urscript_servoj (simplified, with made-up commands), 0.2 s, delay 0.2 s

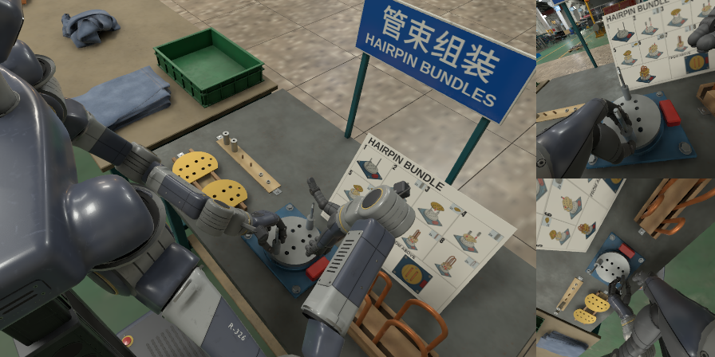R joints 70 69 -76 90 103 -95 113, 441 -225 295, -1 95 -31, -7 -31 -95, 96, tips 15 -36 106, 21 130 107, 4 130 108, -13 131 104, -30 124 85. L joints -11 29 -69 82 -13 -77 104, 410 -151 87, 11 -34 -93, -97 -25 -2, 23, tips 15 -28 124, 23 -66 125, 6 -66 125, -11 -43 56, -22 -42 51. Torso joints 736. Base. Camera 71 -527 942, 42 50 -76, 77 -63 1
right: servoj([1.2147, 1.1992, -1.3187, 1.5709, 1.7909, -1.6632, 1.9638])
right: rq_move(0)
right: set_thumb([0.015, -0.036, 0.106])
right: set_index([0.021, 0.130, 0.107])
right: set_middle([0.004, 0.130, 0.108])
right: set_ring([-0.013, 0.131, 0.104])
right: set_little([-0.030, 0.124, 0.085])
left: servoj([-0.1950, 0.5121, -1.1962, 1.4245, -0.2282, -1.3519, 1.8069])
left: rq_move(193)
left: set_thumb([0.015, -0.028, 0.124])
left: set_index([0.023, -0.066, 0.125])
left: set_middle([0.006, -0.066, 0.125])
left: set_ring([-0.011, -0.043, 0.056])
left: set_little([-0.022, -0.042, 0.051])
set_torso([0.736])
set_base([0.000, 0.000, 0.0000])

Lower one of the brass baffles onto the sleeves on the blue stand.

right: servoj([1.0706, 1.1314, -1.3702, 1.7269, 1.7006, -1.5192, 2.2155])
right: set_middle([0.004, 0.130, 0.109])
right: set_little([-0.031, 0.126, 0.084])
left: servoj([-0.1262, 0.4976, -1.1735, 1.5982, -0.2031, -1.4770, 1.7128])
left: rq_move(122)
left: set_thumb([0.015, -0.014, 0.124])
left: set_index([0.023, -0.079, 0.126])
left: set_middle([0.006, -0.079, 0.125])
left: set_ring([-0.010, -0.041, 0.063])
left: set_little([-0.022, -0.040, 0.057])
set_base([0.000, 0.000, -0.0001])
